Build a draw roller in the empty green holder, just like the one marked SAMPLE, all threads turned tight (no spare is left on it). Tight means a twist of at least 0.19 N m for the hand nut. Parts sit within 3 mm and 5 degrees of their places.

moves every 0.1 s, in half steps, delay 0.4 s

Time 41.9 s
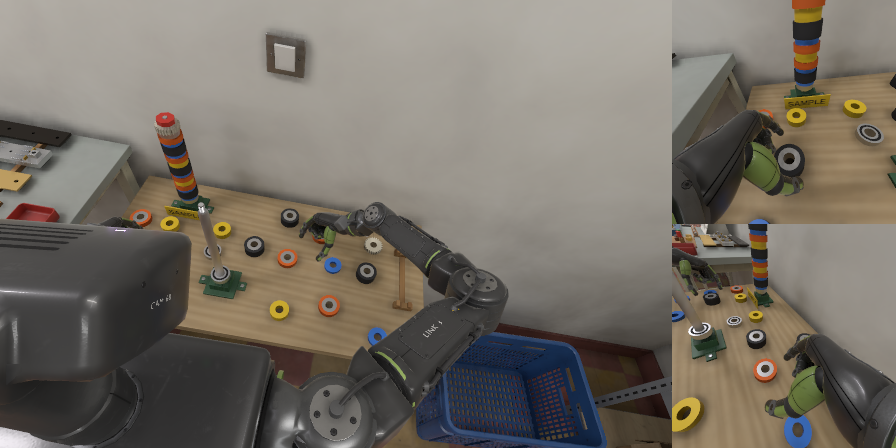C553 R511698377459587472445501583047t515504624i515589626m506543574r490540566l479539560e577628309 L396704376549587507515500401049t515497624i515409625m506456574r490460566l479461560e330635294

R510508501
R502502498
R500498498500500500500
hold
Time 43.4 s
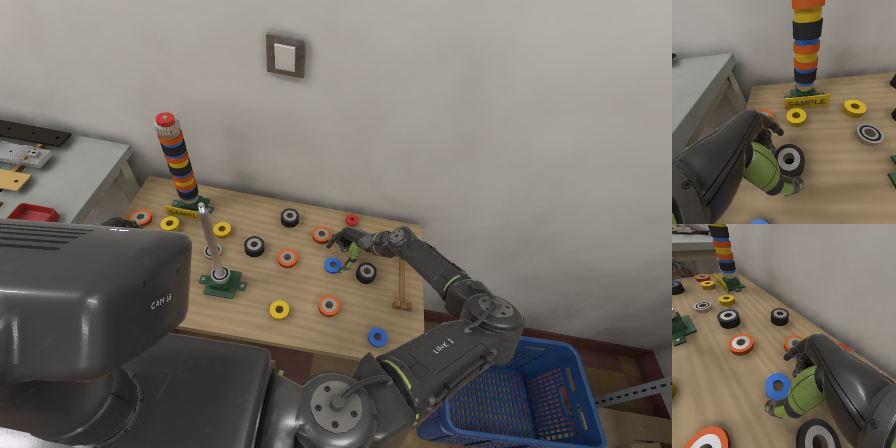C553 R527707376455587479459501591047t515504624i515589626m506543574r490540566l479539560e581632301 L397704376549587507515500401049t515497624i515409625m506456574r490460566l479461560e330635294

R500536500t500504500i500494500
R500532498t500504500
R500520498t500504500i500495500
R500508498t500503500i500495500
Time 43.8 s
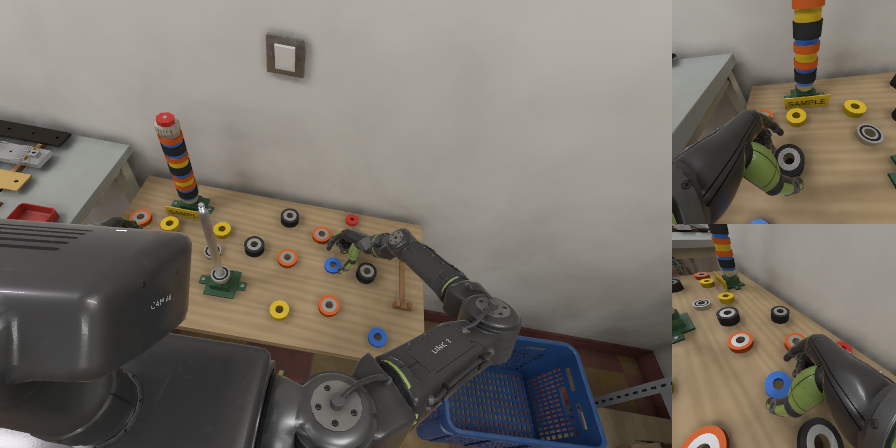C553 R527710376455587479459501591042t515508624i515587625m506543574r490540566l479539560e580633301 L397704376549587507515500401049t515497624i515409625m506456574r490460566l479461560e330635294

Rt500503500i500495500
Rt499504500i500495500
Rt499504500i500495500
Rt499504500i500495500
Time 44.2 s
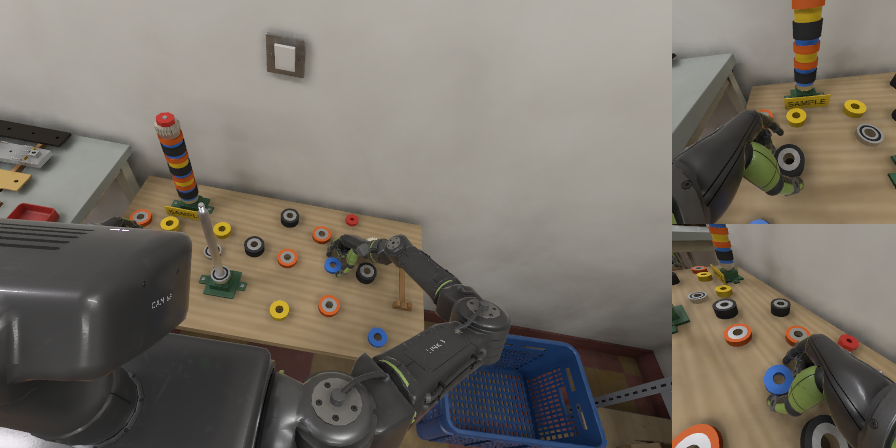C553 R526716376454586479459501591035t516512624i515581625m506543574r490540566l479539560e579637302 L397704376549587507515500401049t515497624i515409625m506456574r490460566l479461560e330635294

Rt499504500i500495500
Rt499505500i500495500
Ri500498500
Ri500495499l500500499
Rt500510498i501490498m500500498r500500497l500500498
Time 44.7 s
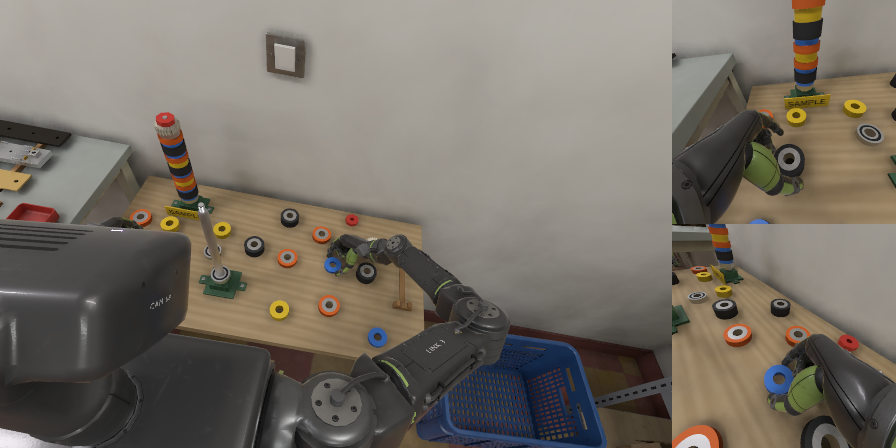C553 R526716376454586479459501591030t516514625i515576625m506543574r490540566l479539560e579638302 L396704376549587507515500401049t515497624i515409625m506456574r490460566l479461560e330635294

Rt500515497i501485497m500500497l501500497
Rm500500497r500500497
Rt500515498i501485497m500500497r500500497l501501497
Rm500500497
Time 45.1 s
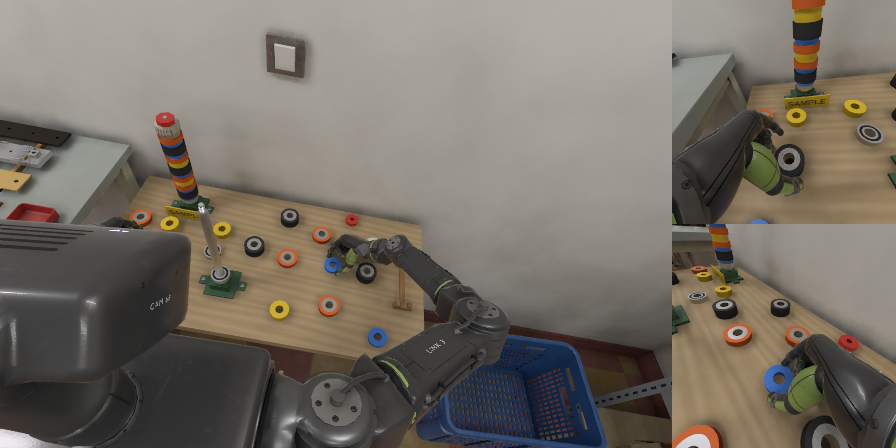C553 R526716376454586479459501591028t516515625i515574625m506543574r490540566l479539559e579638302 L397704376549587507515500401049t515497624i515409625m506456574r490460566l479461560e330635294

Rm500500497r500500497l500500498
R502500496m500500497r500501497l500500498
R500490496
R498472496m500500497r500501497l500501498
R488442497500498500500e512460499
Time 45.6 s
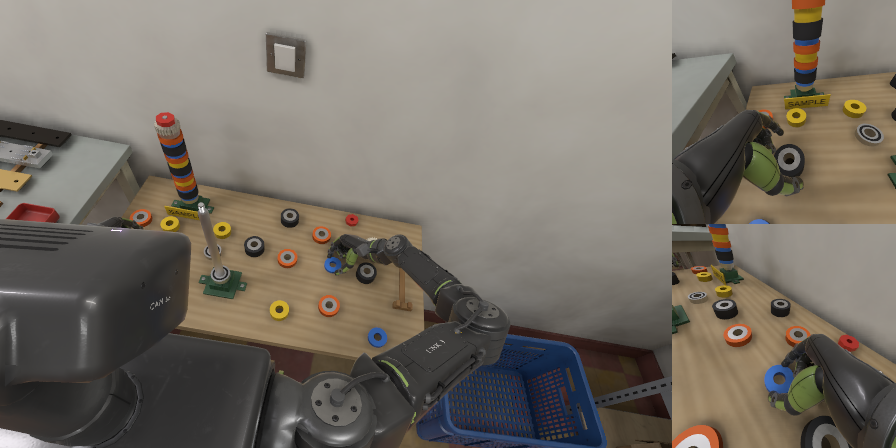C553 R526716376454586479459501591026t516517624i515573625m506543569r490540561l479540555e579638302 L397704376549587507515500401049t515497624i515409625m506456574r490460566l479461560e330635294

R477420492500496500500e514446499
R463406489500496500500m500501498r500501499l500501499
R453404486500494500500
R445404485500492500500
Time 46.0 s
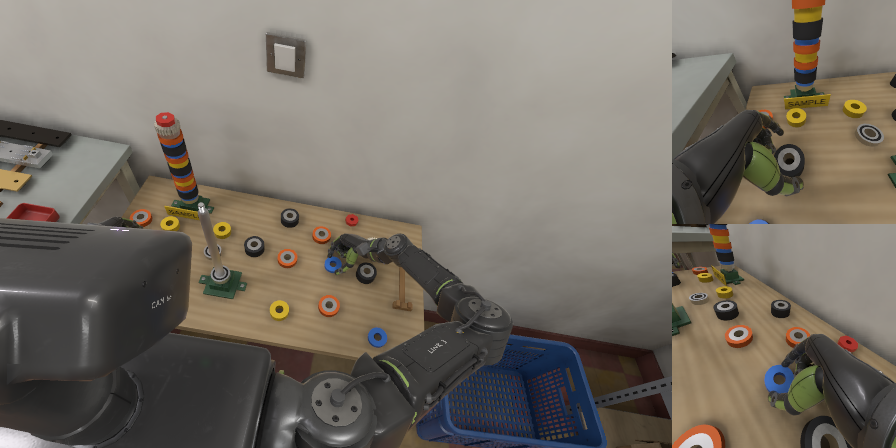C553 R526713376454587479459501591026t516517624i515573625m506543566r490541558l479540553e579636302 L397704376549587507515500401049t515497624i515409625m506456574r490460566l479461560e330635294

R441404483500492500500t499515497m500501499r500501499l500501499e501446506
R437406483500492500500e497448512
R435408483500492500500e489450517
R433410482500492502500
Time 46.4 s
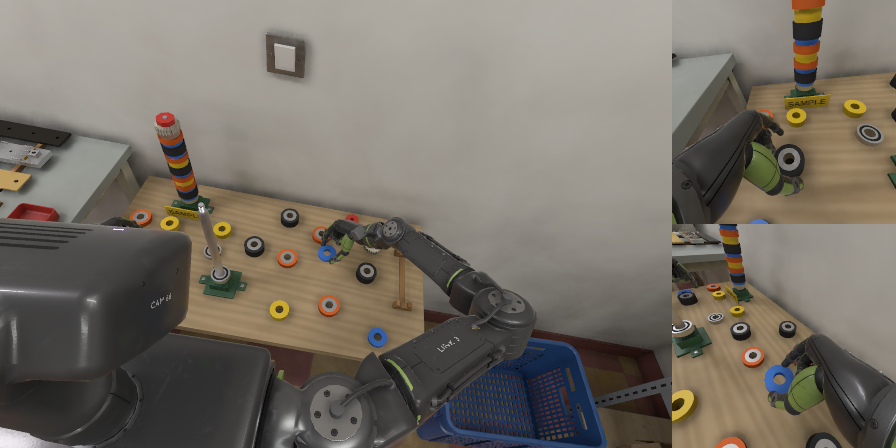C553 R519695374455587478456501590027t516517624i515573625m506544563r490542557l478541552e582624301 L397704376549587507515500401049t515497624i515409625m506456574r490460566l479461560e330635294

R433412480498492502500 L500498498
R433410480500492500500
R433412480500492500500e476452524
R431412480500492502500e472446524
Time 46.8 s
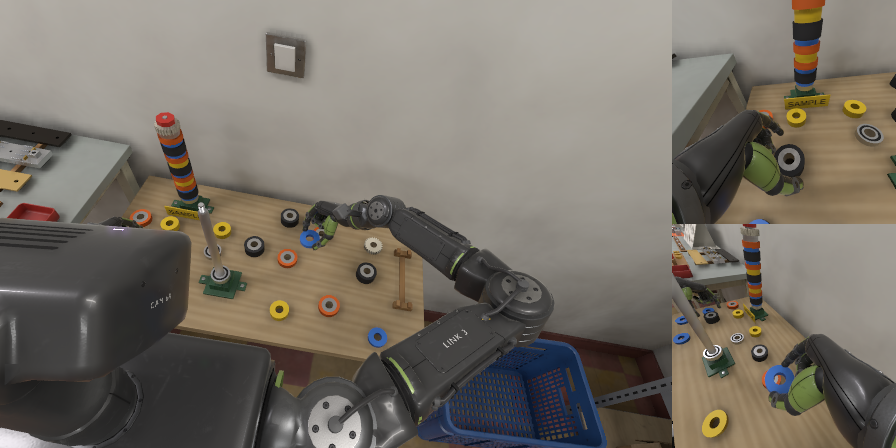C553 R506675371457587476451500587027t515517624i515573625m506545562r490542556l478542551e582613303 L396704376549587507515500401049t515497624i515409625m506456574r490460566l479461560e330635294

R429414480500492502500e468448525
R425418480500492500500
R422422477500492500500
R418432475500492500500
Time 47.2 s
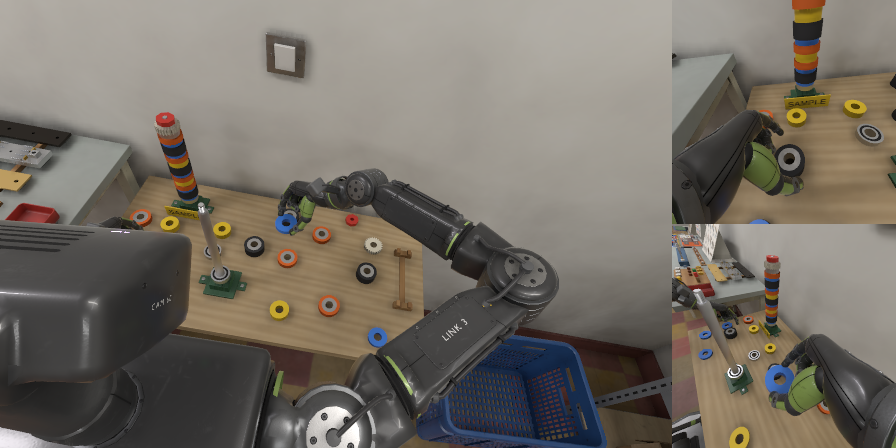C553 R491656368458587473447501585027t515517624i515573625m506545562r490542556l478542551e578603307 L396704376549587507515500401049t515497624i515409625m506456574r490460566l479461560e330635294

R416442475500492502500
R420460477500494502500t501515498r499501500e446460528
R431480480500496500500
R451492484
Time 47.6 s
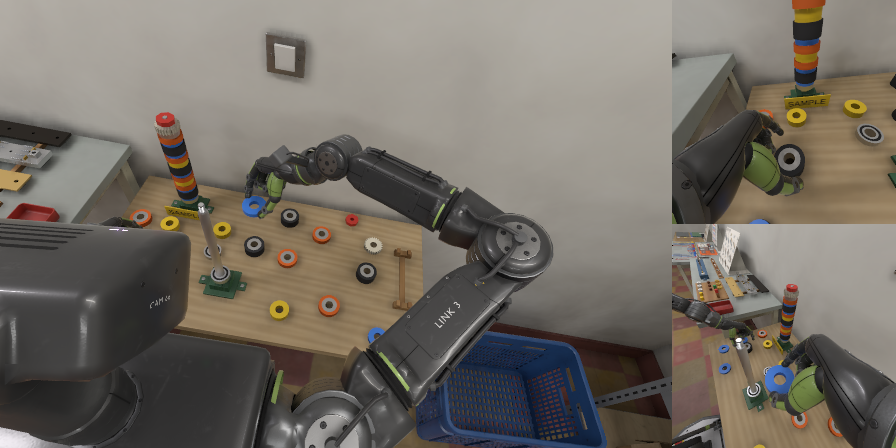C553 R475638364460587471442501581027t515517624i515573625m506545562r490542556l478542551e570592313 L396704376549587507515500401049t515497624i515409625m506456574r490460566l479461560e330635294

R471498490500498502500
R491500493
hold
hold
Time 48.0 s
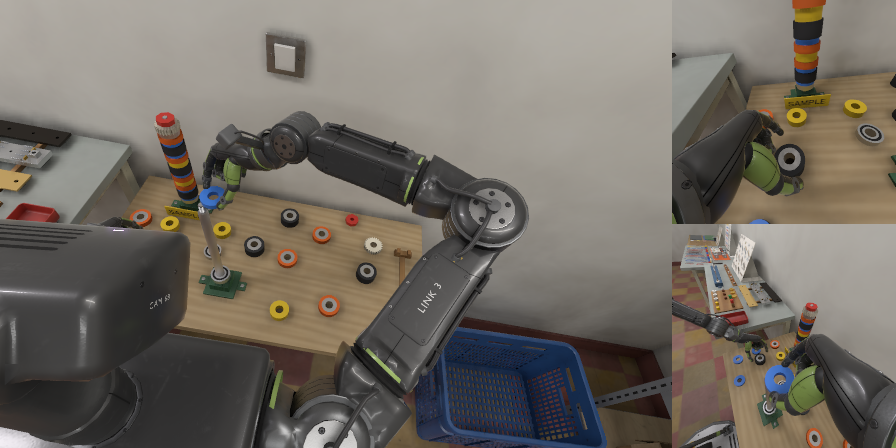C553 R457630359462587468438501578027t515517624i515573625m506545562r490543556l478542551e559584319 L396704376549587507515500401049t515497624i515409625m506456574r490460566l479461560e330635294

R500498498
R500500498 L500500498t500493500i500507500
R500508498 L500506498
R500520496 L500512498i500506500
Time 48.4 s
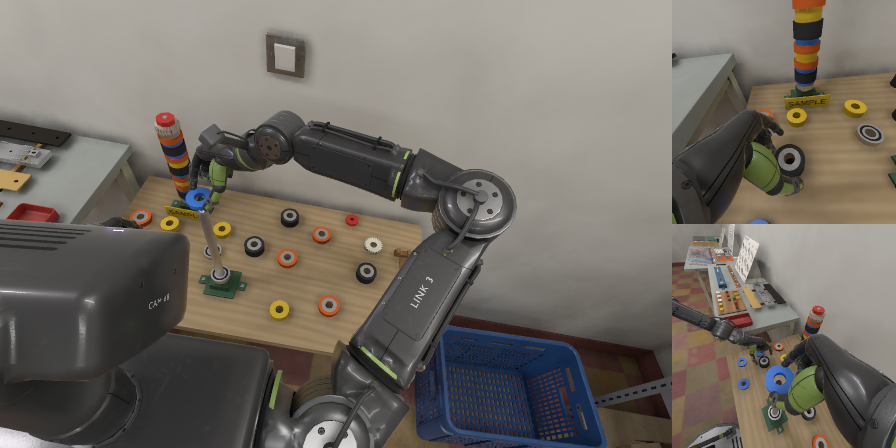C553 R453630358461586468437501578027t515517624i515573625m506545562r489543556l478542551e556583321 L396704376549587507515500401049t515497624i515409625m506456574r490460566l479461560e330635294

R500532496502498500500 L500522498t500495500i500506500
R502542498502496500500 L500530498t500495500i500506500
R502550498500494500500e497524514 L502526498i500506500
R502560498500492500500e495528518 L502514498t500496500i500505500
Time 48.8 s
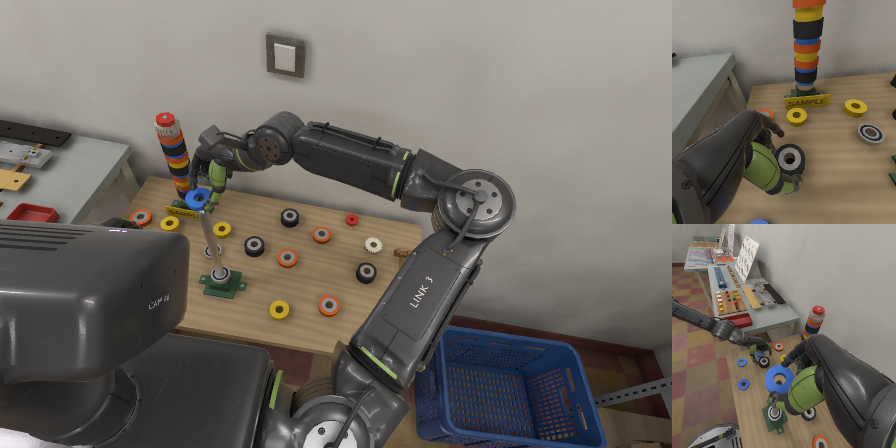C553 R453631358461586468437501578027t515517624i515573625m506545562r489543556l478542551e556583321 L396705376549587507515500401042t516492624i515414625m506456574r490460566l479461560e330635294

R500578498500490500500 L500504498t500498500i500502500
R500594498500490500500 Lt500492500i501507500m500500498r500499498l500500498
R502606498500488500500 L502500498t500487499i501513499m500500497r500500497l501500497
R500606498502488500500e492570521 Lt500486498i501514498m500500497r500500497
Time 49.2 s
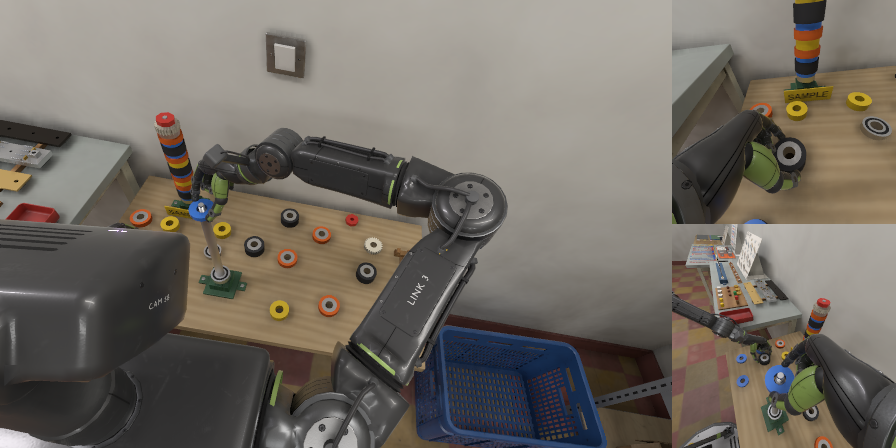C553 R453640358462587467435501576027t515517624i515573625m506545562r489543556l478542551e556587323 L396711376549587507515500401034t515488624i515420625m506456574r490460566l479461560e331639294

R500604498502488500500e484570521 Lt500484498i501515498m500500497r500500497l501499497
R500604500500488500500t502515497e489576515 Lm500500497r500500497
R500606500500488500500e487582511 Lm500500497r500500497l500500498
R500602498500490500500e485578507 Lm500500497r500500497l500500498
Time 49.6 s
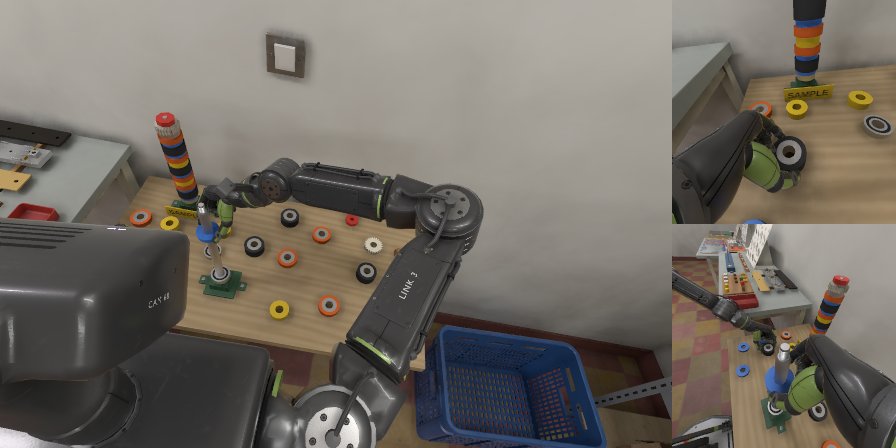C553 R453660358465587464429501570027t515517624i515573625m506545562r489543556l478542551e555600328 L396711376549587507515500401032t516487624i515422625m506456572r490460564l479461558e331639294

R502586498500492500500e488570501
R502568498502494500500e488558499 Lm500500497r500499497l500499498
R502548498502496500500e490538499
R500530498 Lm500500497l500499498
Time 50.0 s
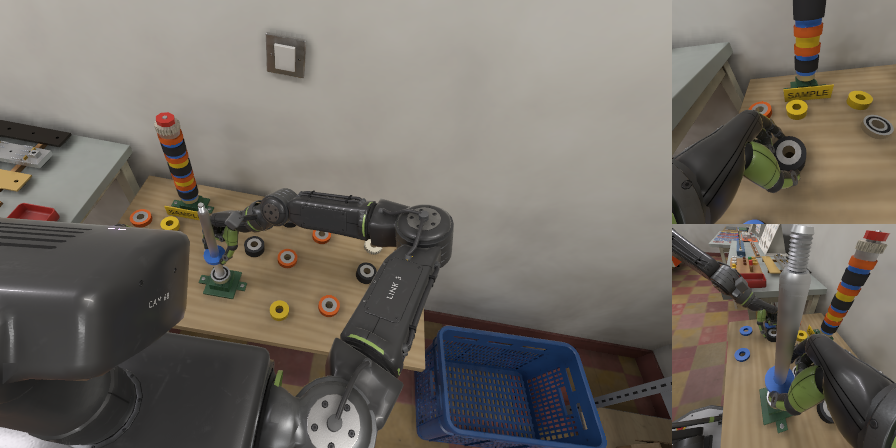C553 R452683358469587461423501563027t515517624i514573625m506545562r489543556l478542551e552616332 L396711376549587507515500401032t515486624i515422625m506456569r490460561l479460555e331639294

R500512498500498500500 Lm500499498r500499499
hold
hold
Lm500500499r499499499l500499500
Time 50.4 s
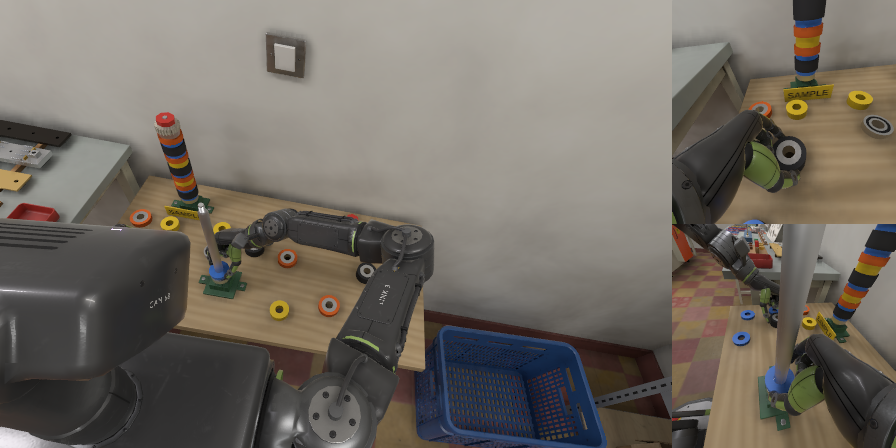C553 R452699358471587459419501559027t516517624i514573625m506545562r489543556l478542551e550629332 L396711376549587507515500401032t515486624i515422625m506456565r490459558l479460552e331639294

hold
hold
R502498496
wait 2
Rt500511499i502489498 L502488498
Rt500504500i501496500 L502472498500502500500
R502498496t500499500i500501500 L508446499502508500500
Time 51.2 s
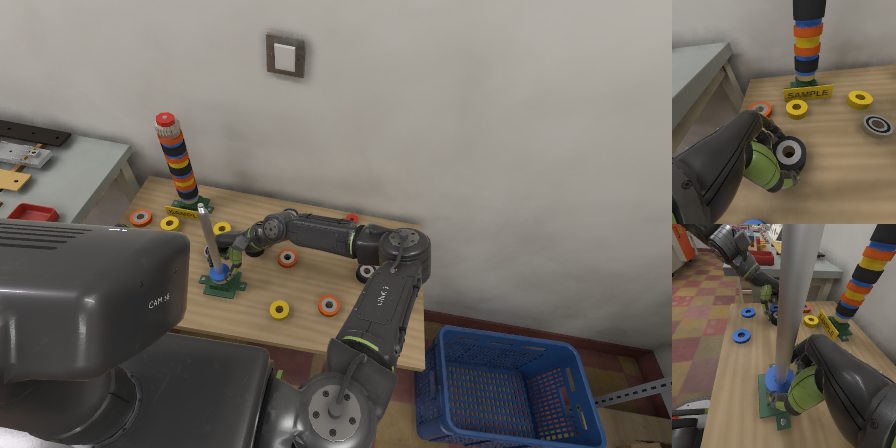C553 R452701357471587459419501558027t515517624i514573625m506545562r489543556l478542551e549631332 L396711376549587507515500401032t515486624i515422625m506455562r490458556l478458551e331639294

R504498498t501497500i500503500 L514426495500512500500
R509498507t501495500i500505500 L523412492500518500500
R519496518t500487500i500515500m500499505r500498503l501498503 L531404491500522500500
R535494537500500500500t499490500m500498507r500499503l500499503 L537400491500526500500t502485498r500499499
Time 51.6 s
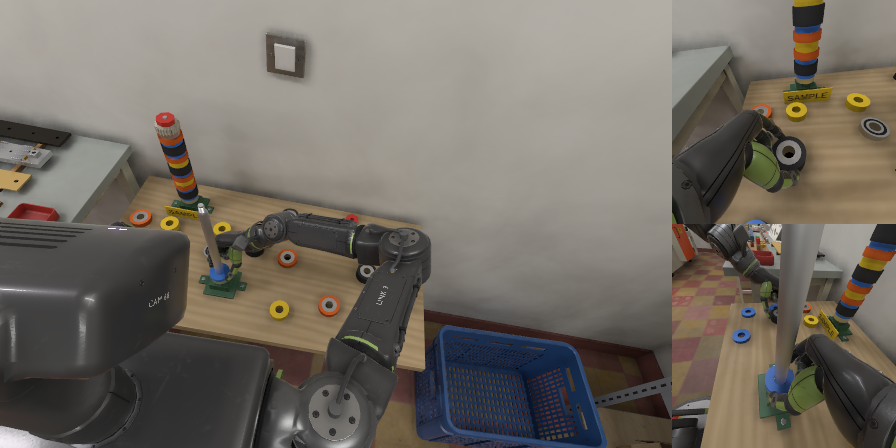C553 R452701357471586459419501558028t515516624i515574625m506545562r489543556l478542551e549631332 L396708376549587506513500401032t515486624i515422625m506455562r490458556l478458551e331638294

R552492554500498500500t499494500i500508500m500498508r500498507l501498505 L541402489500528500500
R571490560500496500500t500499500m500500506r500500504l500499503 L545404490500530498500
R584488553500492500500m500501505r500500503e517506487 L547406488500532498500
R596484534500490500500r500500502l500500502e525498486 L549406488500532498500
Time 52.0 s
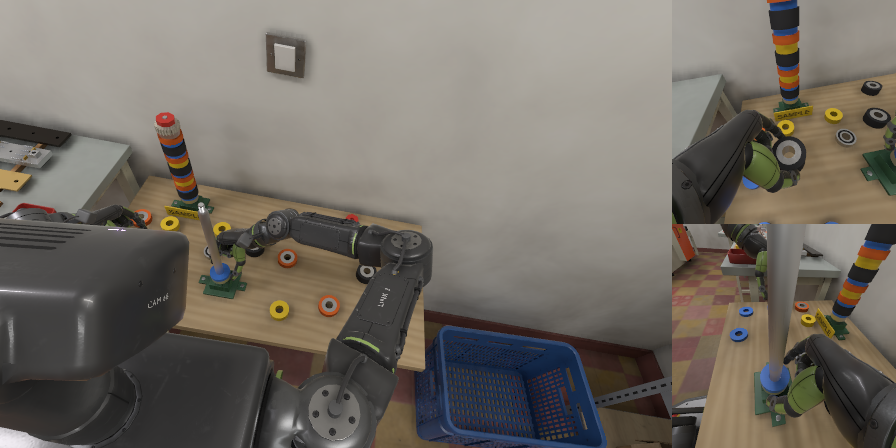C553 R455701360471586459419501558042t515508624i514585626m506544565r490542558l478541552e550632331 L402689374549587499499500400032t515486624i515422625m506455562r490458556l478458551e329628294

R599482512500486500500m500500502e532496483 L549406486500532500500
R601484488500482500500r500500502e543496471 L549406486500532500500
R597484468500480500500r500500502l501500502e547490468 L551406486500532500500
R592486453500480500500 L551410486498532498500
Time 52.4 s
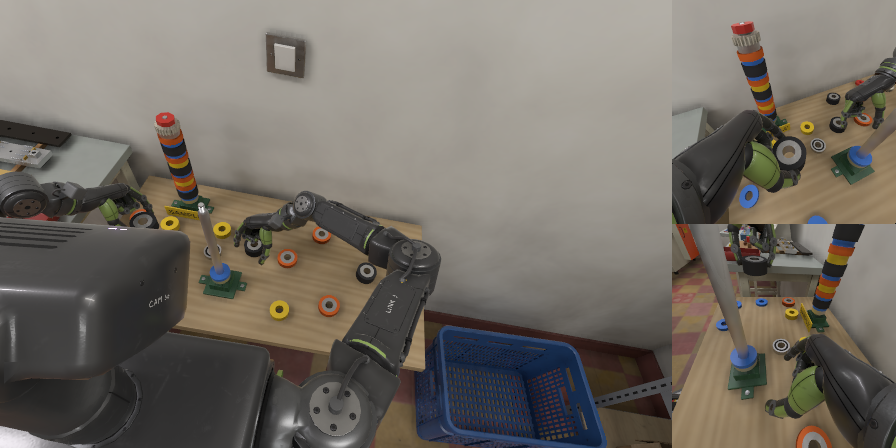C553 R471699372473586457416501555047t515504624i515589626m506544573r490541562l478540556e553635328 L411669371548587488477500403032t515486624i515422625m506455562r490457556l478458551e329626297

R587488445500480500500r500499501 L553412484498532498500
R586492437500480500500r500499501 L560414483500532500500
R584494433498480500500 L566418481500532500500e553488583
R582498433498478500500 L572430478500532500500e561486581
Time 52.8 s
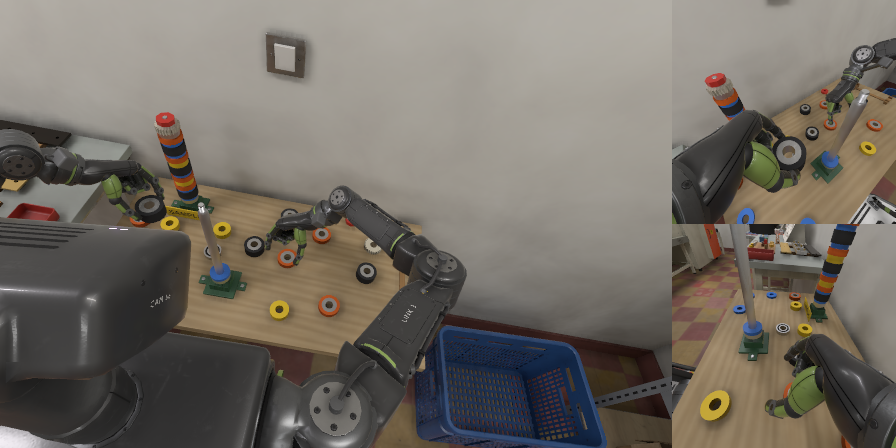C553 R493696368479587455410501544047t515505624i515589626m506544574r490541565l478540559e563633322 L421649368544587477454500411032t515486624i515422625m506455562r490457556l478458551e333629307

R582500433500478500500 L576444476500530500500e566488576
R582504435500480500500 L572464478500524500500
R582508435498480500500 L562482479500516498500
R582514437498480500500e526492458 L543494486500510498500
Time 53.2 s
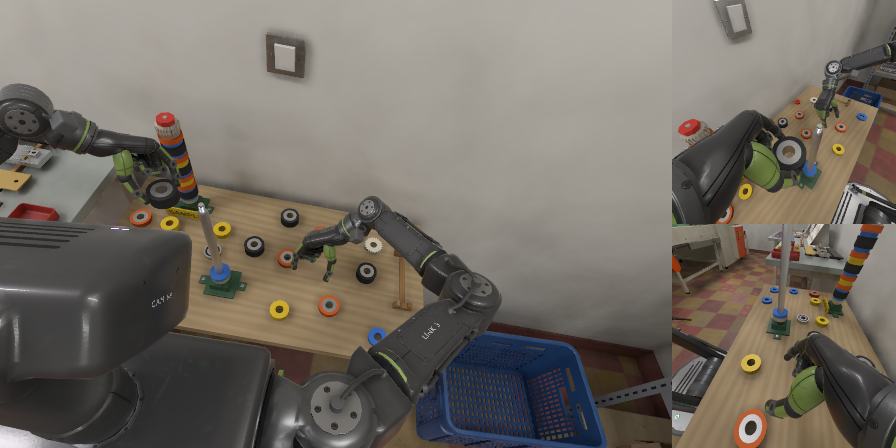C553 R511694355486586452404501530047t515505624i515589626m506544574r490540566l479540559e574632311 L434632364537587467434500425032t515486624i515422625m506455562r490457556l478458551e343629323

R581518439498480500500e521492464 L525498490500506498500
R581524442498482500500e517498467 L508498495
R579530448500484500500e512504471
R567532461500486500500e508502479
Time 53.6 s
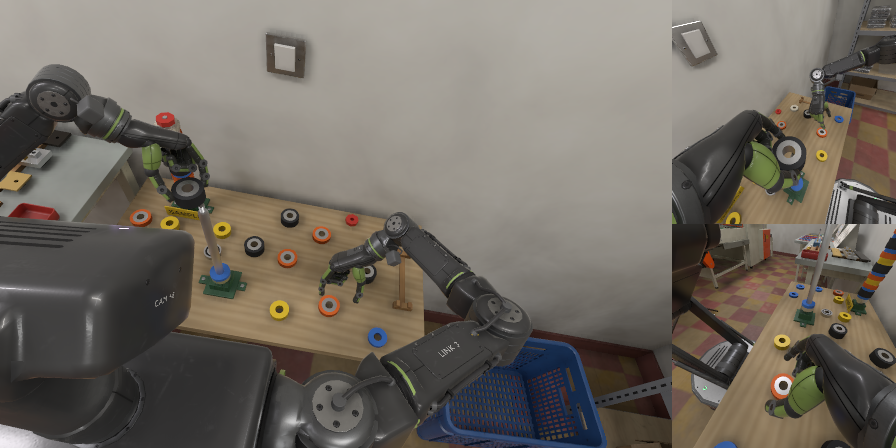C553 R529696341493586450401500515047t515505624i515589626m506544574r490540566l479540559e582630300 L448625359531587461423500437032t515486624i515422625m506455562r490457556l478458551e356627336

R554530472500490498500
R538524483500494498500
R521514490
R508506495500498500500 L498498498
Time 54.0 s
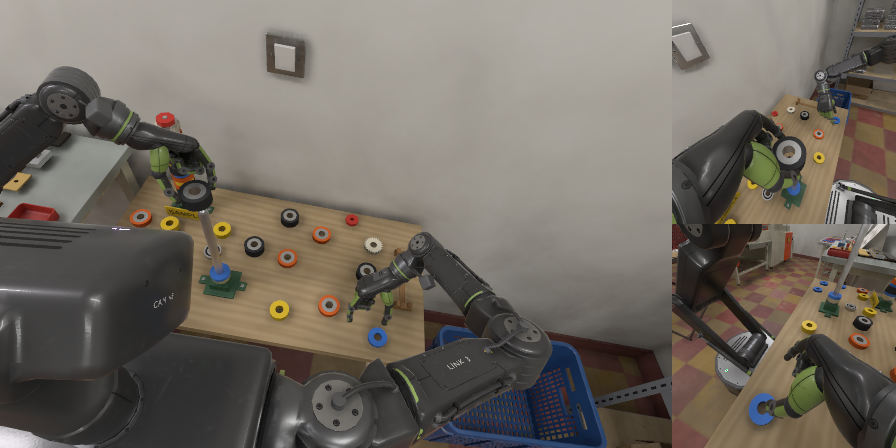C553 R547702329498586450400499502047t515505624i515589626m506544574r490540566l479540559e586629291 L451625358531587461421500438032t515486624i515422625m506455562r490457556l478458551e358627338

hold
hold
hold
hold
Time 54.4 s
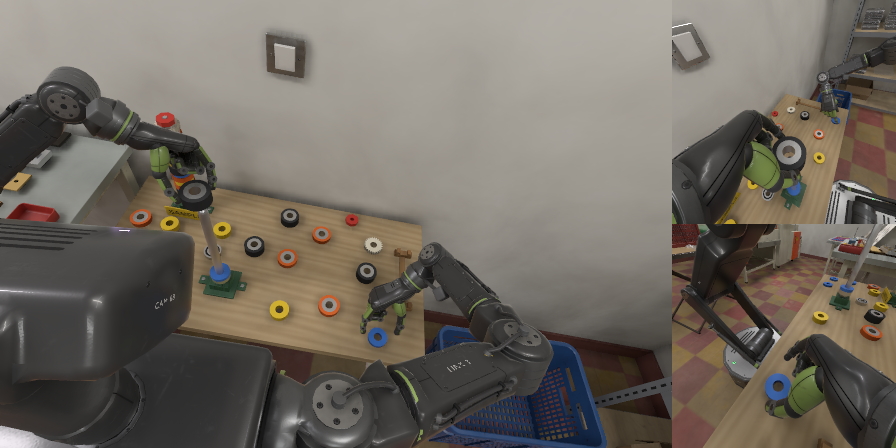C553 R555707326501586449400500498047t515505624i515589626m506544574r490540566l479540559e587630290 L451625358531587461421500438032t515486624i515422625m506455562r490457556l478458551e358628338

hold
R496496500 L496498498
L494498498
R496498500
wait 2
R500506500t500505500i501496500 L502504500500500502500
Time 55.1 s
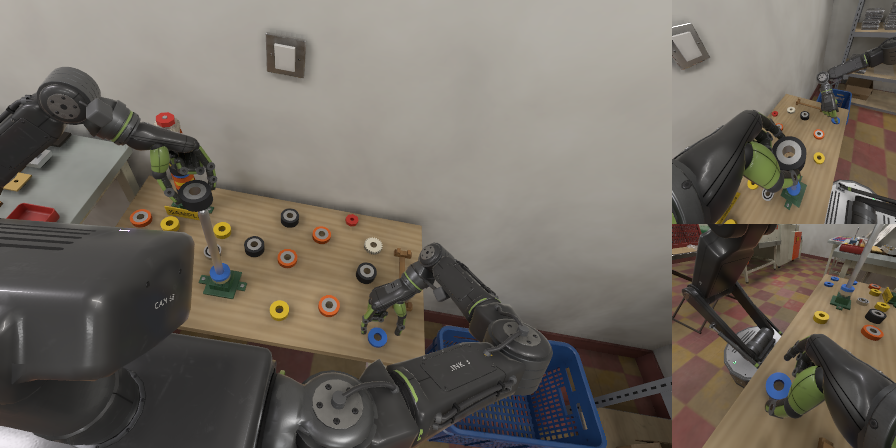C553 R555707326501586449400500498047t515505624i515589626m506544574r490540566l479540559e587630290 L451626358531587461422500438032t515486624i515422625m506455562r490457556l478458551e358628338

R498516500 L506514500
R498530498t500505500i500496500 L504526498500498500500
R500538498t500504500i500496500 L500538498500496500500
R498532500t500504500i500496500 L498548498500494500500
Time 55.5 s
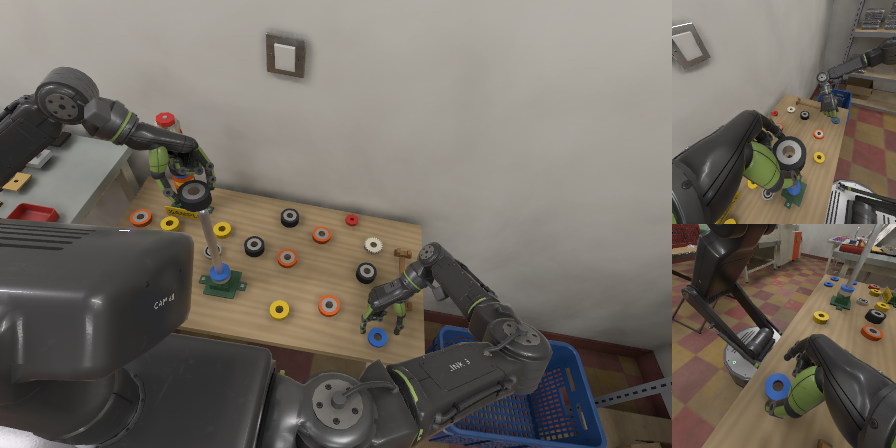C553 R554707326501586449400500498047t515505624i515589626m506544574r490540566l479540559e587630290 L450626358531587461421500438032t515486624i515422625m506455562r490457556l478458551e358628338

R498518500t500504500i500496500 L496556498500494500500
R498506498t500503500i500495500 L496574498502492500500
Rt499504500i500495500 L496592498502490500500
L496602498500486500500
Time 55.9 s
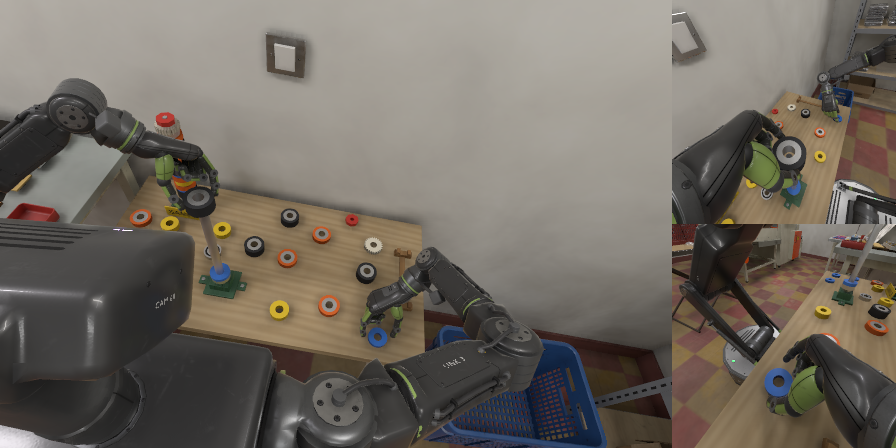C553 R554713326501586449400499498039t515510624i515584626m506544574r490540566l479540559e585633292 L451631358531587461422499437032t515486624i515422625m506455562r490457556l478458551e357630337

Rt499504500i500495500 L498604498500486498500e479536462
Rt499504500i500495500 L498604498500488500500
Rt499504500i500495500 L498606498500488500500
Rt499505500i500494500 L498604498500488500500
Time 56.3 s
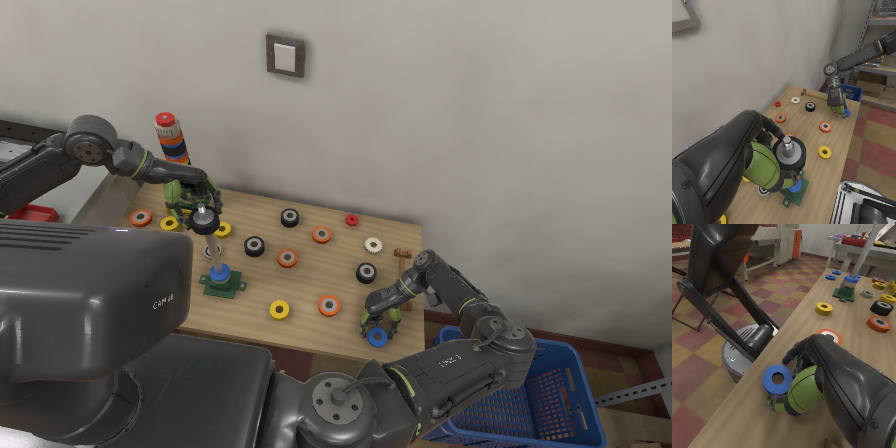C553 R554715326501586449400500498034t516512624i515580626m506544574r490540566l479540559e584635293 L451648359533587463426500432032t516486624i515422625m506455562r490457556l478458551e353638332

L498600498500488500500
Rt499500500i500498500 L498588498502490500500
Rt499506499i500493498m500500499r500500499 L498570498502492500500
Rt499511498i500488497m500500497r500500497l500500498 L498548498500494500500
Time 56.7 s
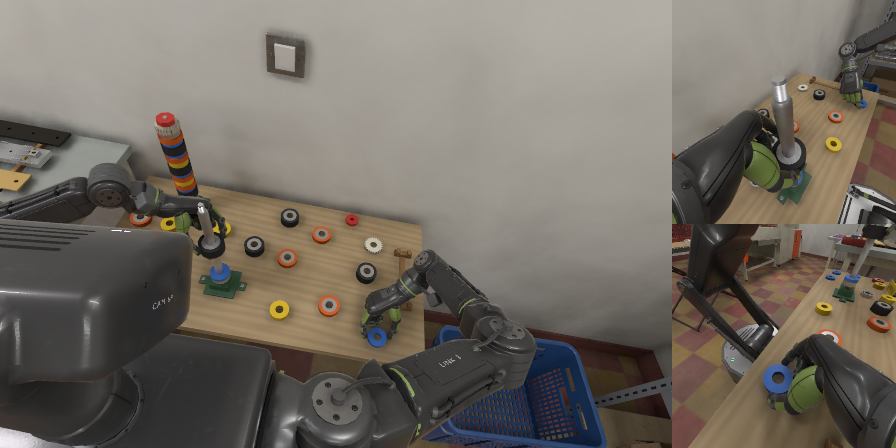C553 R554715326501586449400500498031t516514625i516577626m506544574r490540566l479540559e584635293 L451671359537587466433500426032t516486624i515422626m506455562r490457556l478458551e350646324

Rt500516498i501485497 L498528498500496500500
Rm500500497r500500497l501500497 L500512498
Rt499516498m500500497r500500497
Ri501486497m500500497l501501498
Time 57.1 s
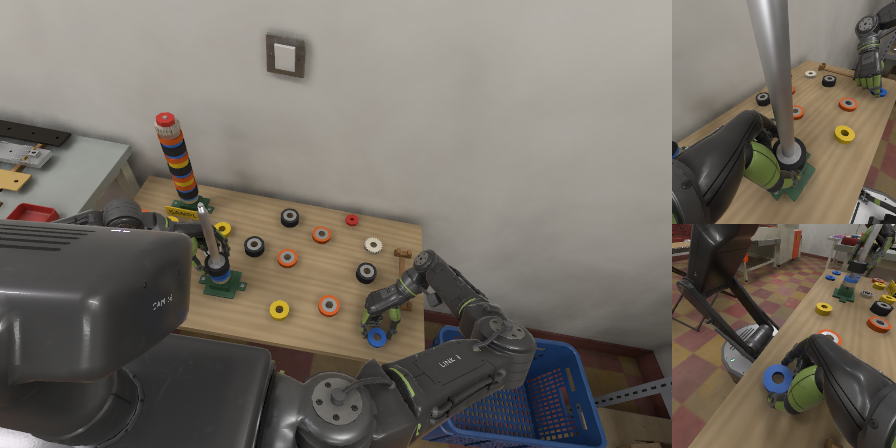C553 R554715326501586449400499498029t516515625i516575626m506544574r490540566l479540559e584635293 L451691359539587469439500421032t516486624i515422626m506455562r490457556l478458551e350654318

Rm500500497r500500497l500500498
hold
Rm500500497r500501497l500500498
hold
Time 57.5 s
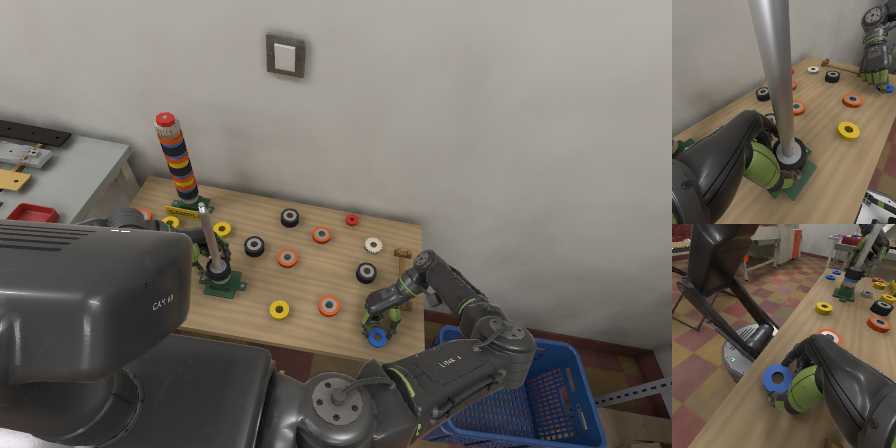C553 R554715326501586449400500498027t517516625i515574625m506544570r490540562l479540556e584635293 L451695359540587470440500420032t516486624i515422626m506455562r490457556l478458551e350655317

Ri502486498m500500497r500501498l500501498
R500500498 Lt500489499i501512498
R498488498m500501498r500501498l500501498 Lt500496500i500504500
R494470500500502500500 Lt500501500i500499500
R484444505500508498500 L498498498t500503500i500496500
R469424507500512498500m500501499r500502499 L496498500t500505500i500495500
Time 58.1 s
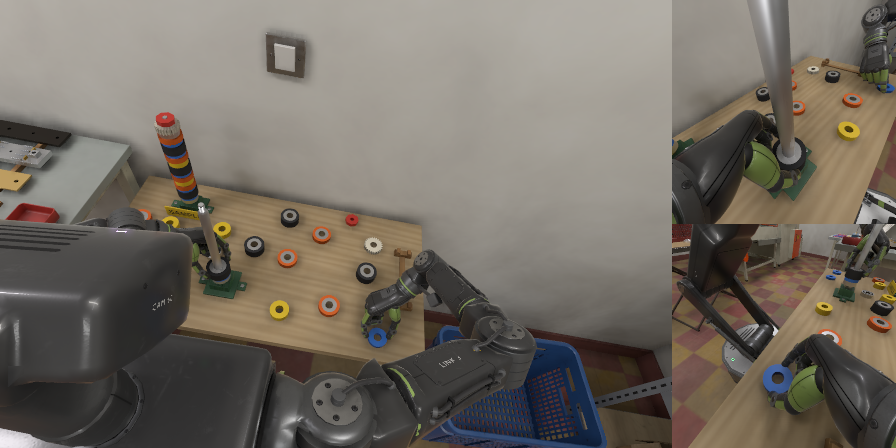C553 R554715326501586449400500498027t516516625i515573625m506544565r490541558l478541553e584635293 L451694359540587470440500420032t516486624i515422626m506455562r490457556l478458551e350655317

R453416512500514500500 L488494505t500512500i500487500m500501505r500502504l501502503
R440414517500518502500e509468491 L477488514500498500500t499509500i500490500m500501506r500501504l500501503
R432416520500520500500 L460472527500492500500t499505500m500499507r500502507l501502505
R428418520500520500500 L447452536500486500500i500499500m500500506r500500504l500501503
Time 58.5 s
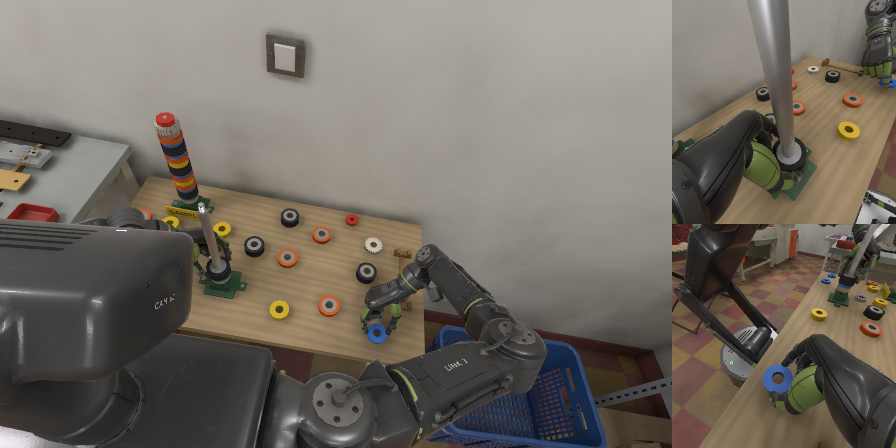C553 R552707327500586449400501501027t515517624i515574625m506545563r490542556l478541551e586632291 L451694359540587470440500420036t516489624i515419626m506455562r490457556l478458551e350655317

R426422520498520502500 L441434537500480500500t500499500m500500505r500500504
R424424522500522502500 L439420537500472500500m500501504r500500502l500500502
R422426522500522500500 L441416533500466500500i500501500r500500502
R422428520500522500500e494478520 L445416532500464500500r500500502
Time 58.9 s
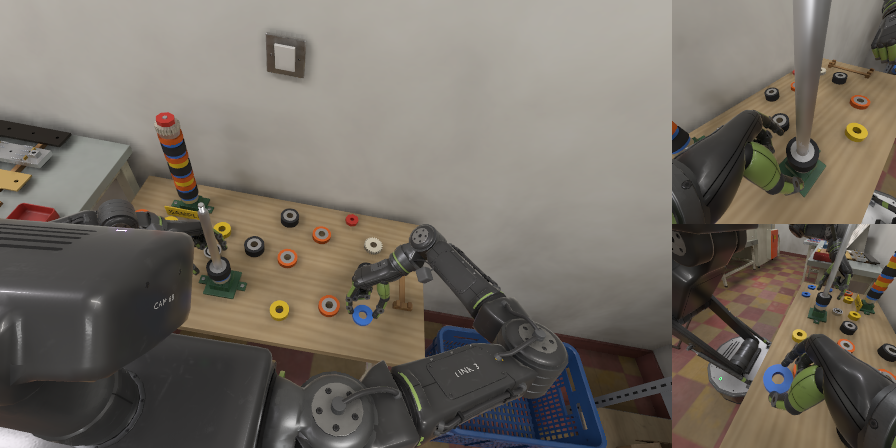C553 R539689331494586450401501514028t515517624i515574625m506545563r490543556l478541551e588625288 L445690364541587472443500417051t515498624i515409626m506456569r490459561l478460555e347652316

R422428522500522500500t502515497 L450424528500464500500l501500502
R422430522500522502500 L452432526500464500500r500501501
R422430522500522502500 L456444526500462500500
R422430522500522500500 L458454525500462500500
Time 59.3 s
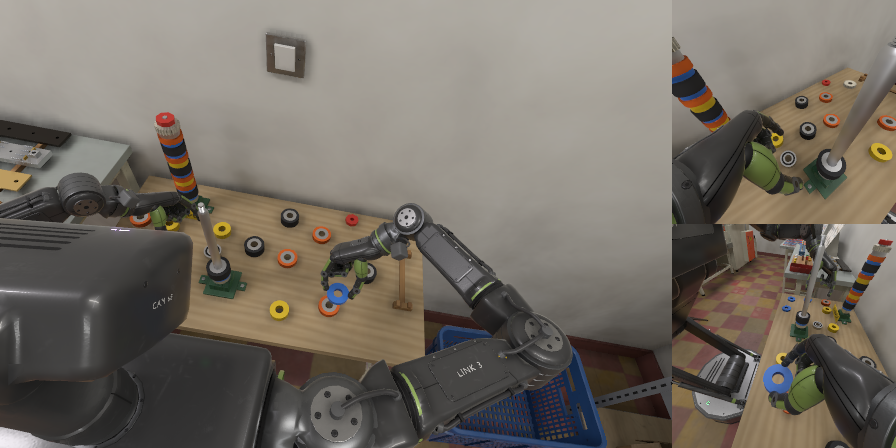C553 R522673337486586452405501530028t515517624i515574625m506545563r490543556l478541551e588622290 L433674372546587481463500407049t515497624i515409626m506457574r490459564l478460558e340643313

R420430521502522500500e479468540 L460464523500462500500e491478493
R420430521502522502500e474460542 L458478521500462502500
R420432521500522502500 L460492521500464502500
R418434521500522500500 L462506521500462500500
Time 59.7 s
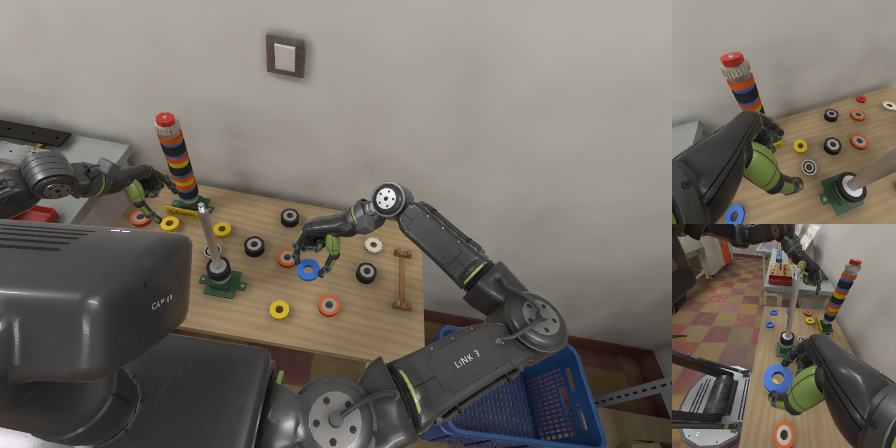C553 R505658342478586455411501545027t516517624i515574626m506545563r490543556l478541551e586617296 L422660379550586495490500400049t515497624i515409626m506457574r490460566l479461559e336636311

R416438523500522500500 L462520521500462500500
R414442523500522500500 L462532521500462500500
R410450525500522502500e448448546 L462544521500462500500
R410458525502522502500e440444543 L462554521502462502500
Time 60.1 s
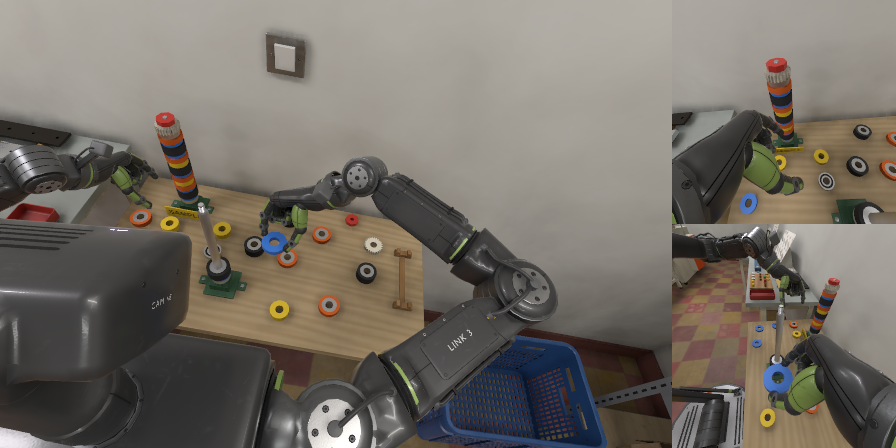C553 R487644348471586459419501559027t516517624i515574626m506545563r490543556l478541551e580610305 L414656384549587509519500402049t515497624i515409626m506457574r490460566l479461559e335633309

R420472521502520500500e443452537 L462564523502462502500
R434484517500516500500e449466530 L460574523500462500500
R455494512500510502500e462478521 L460582525500462500500
R473500506502506502500e477488512 L462588525500462502500
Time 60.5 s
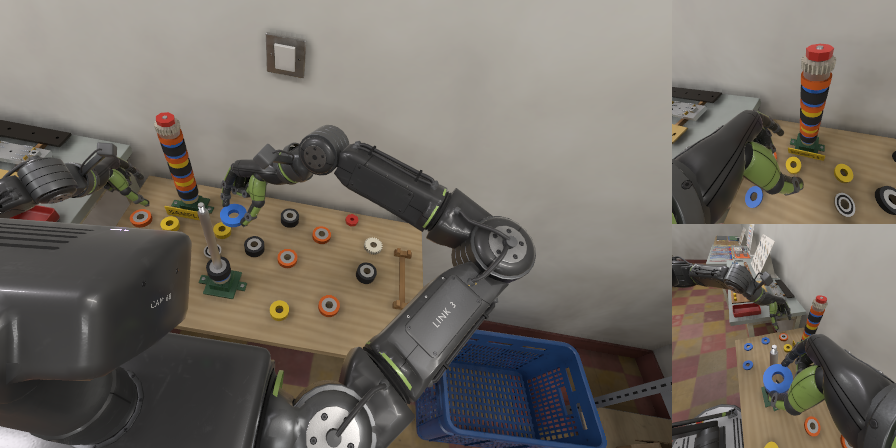C553 R467632354465586464430501571027t516517624i515574626m506545563r490543556l478541551e570599316 L405665390545586523546499411049t515497624i515409626m506457574r490460566l479461559e335635309

R490498503e492496505 L462588525500464502500
R500498498 L462588525500466502500
R502498498500500500500 L464576523500470500500
L468560519500476500500
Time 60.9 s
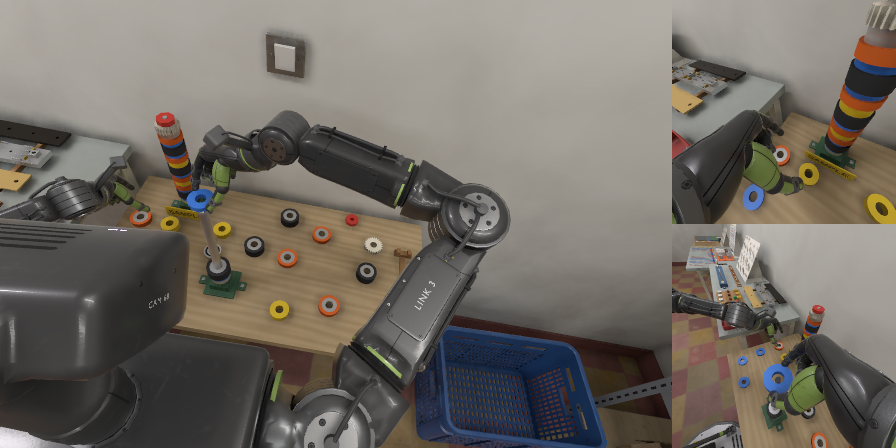C553 R454630358461586468437501578027t516517624i515574626m506545563r490543556l478541551e559591323 L395682397537586535569499428049t515497624i515409626m506457574r490460566l479461559e338642309

L477538514502484502500
R502498496 L485522507502492502500
L494508501500496500500
hold
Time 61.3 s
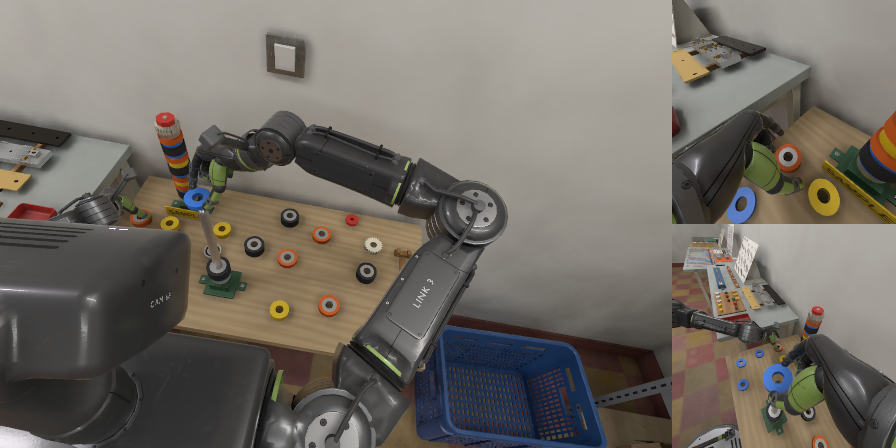C553 R453630359461587468437500578027t516517624i515574626m506545563r490543556l478541551e558591324 L387700403528586542584499446049t515497624i515409626m506457574r490460566l479461559e344652311

hold
hold
hold
R504498498 L504496500e500494506
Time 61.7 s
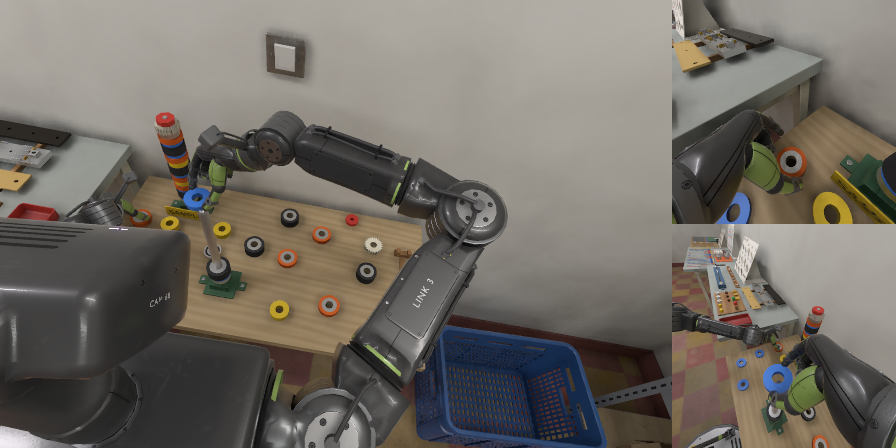C553 R453630358461587468437500578027t516517624i515574626m506545563r490543556l478541551e558591324 L384705405525587543587499451049t515497624i515409626m506457574r490460566l479461559e346655311

R506498497 L506494500
hold
hold
hold
R502510498 L500506498t500495500i500504500
